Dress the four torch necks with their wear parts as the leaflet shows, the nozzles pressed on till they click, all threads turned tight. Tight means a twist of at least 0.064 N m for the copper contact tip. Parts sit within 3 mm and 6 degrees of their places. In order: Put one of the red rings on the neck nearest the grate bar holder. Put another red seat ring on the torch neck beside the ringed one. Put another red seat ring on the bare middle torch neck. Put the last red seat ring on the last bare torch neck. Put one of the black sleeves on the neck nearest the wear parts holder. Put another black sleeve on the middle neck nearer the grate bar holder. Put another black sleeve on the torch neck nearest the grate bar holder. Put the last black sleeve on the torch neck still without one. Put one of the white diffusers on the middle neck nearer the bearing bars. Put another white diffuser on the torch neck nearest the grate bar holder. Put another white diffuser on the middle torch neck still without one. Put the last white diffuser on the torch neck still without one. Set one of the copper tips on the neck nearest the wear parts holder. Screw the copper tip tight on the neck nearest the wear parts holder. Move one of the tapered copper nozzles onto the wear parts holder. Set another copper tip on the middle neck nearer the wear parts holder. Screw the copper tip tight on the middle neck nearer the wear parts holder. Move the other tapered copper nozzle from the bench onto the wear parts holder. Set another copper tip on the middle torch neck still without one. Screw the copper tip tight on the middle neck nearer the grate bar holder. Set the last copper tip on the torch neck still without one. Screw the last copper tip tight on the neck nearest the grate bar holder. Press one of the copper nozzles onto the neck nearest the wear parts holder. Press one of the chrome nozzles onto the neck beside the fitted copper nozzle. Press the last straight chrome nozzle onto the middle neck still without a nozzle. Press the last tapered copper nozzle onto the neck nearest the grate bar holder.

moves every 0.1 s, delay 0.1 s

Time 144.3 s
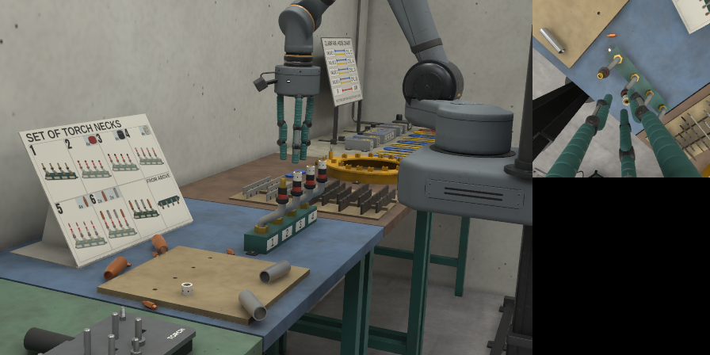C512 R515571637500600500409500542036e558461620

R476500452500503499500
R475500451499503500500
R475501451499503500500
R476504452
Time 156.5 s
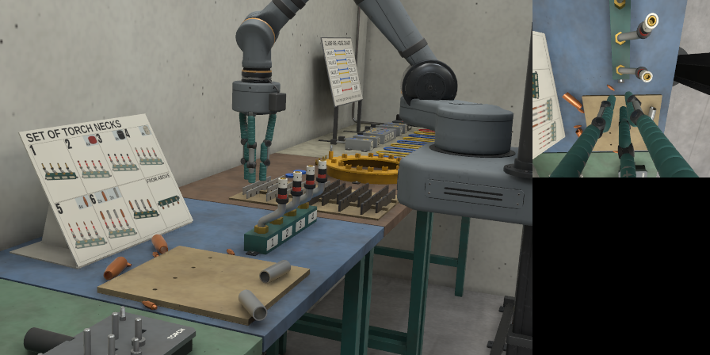C512 R494580618501600500594500534023e540468613

R491530496500482500500
R492530496500483500500
R491530496500483501500
R491530496500483501500e486522500
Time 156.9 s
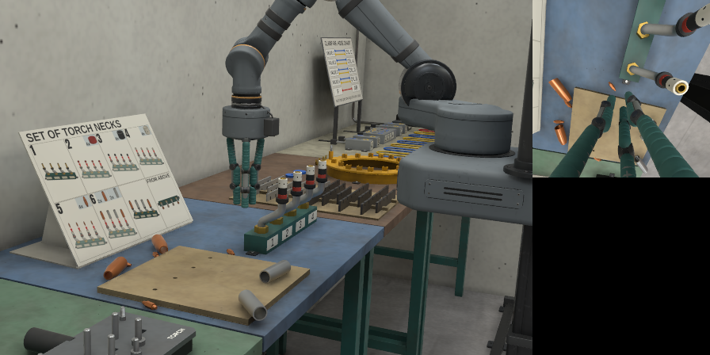C512 R490594616501600500581499558023e530476613

R492529497500483501500e486522500
R493527498500484501500
R493523497500486501500
R494518497500489501500
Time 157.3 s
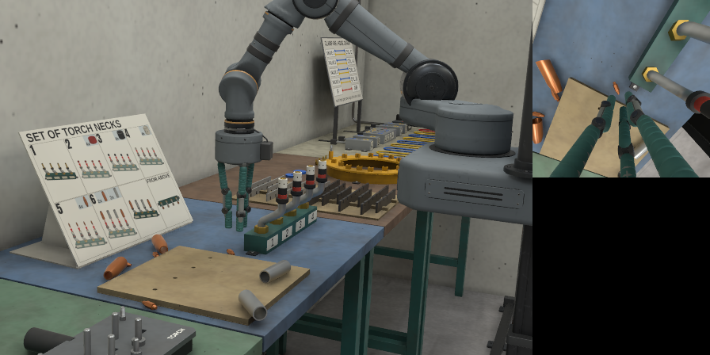C512 R486606615501600500564500577023e523485612

R497512499500493501500
R499507500500496500500
R499503500
R499501499
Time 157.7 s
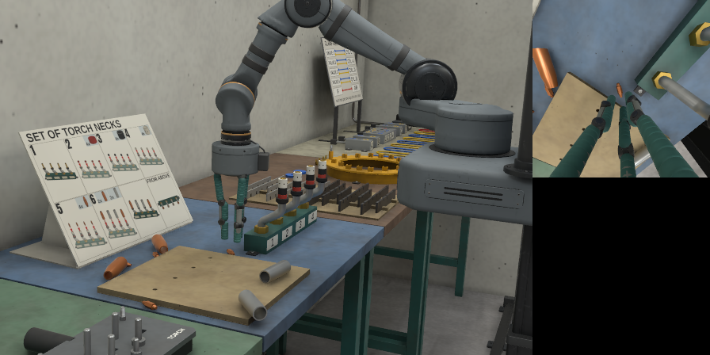C512 R485611615501600500556500583023e519489612

hold
hold
hold
hold
hold
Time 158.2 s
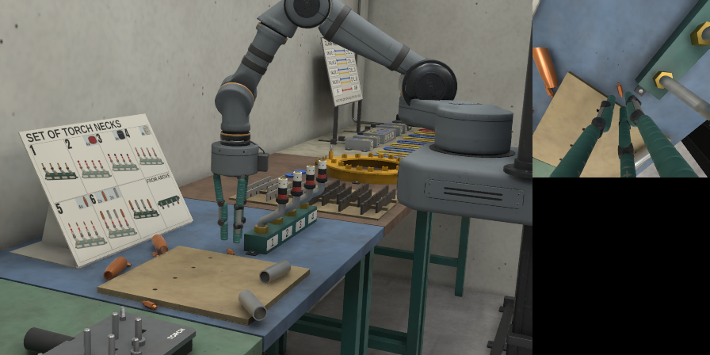C512 R485611614500600500556500583023e519490612

R500506500
R500512501
R500517501
R500518500
